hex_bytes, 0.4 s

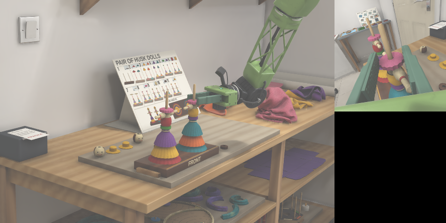R 94 386 1723, -83 2 -56, -56 0 83, 39. Camera 1389, 1 24 97, 100 -3 0

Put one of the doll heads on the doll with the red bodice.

7FA800800802809801855
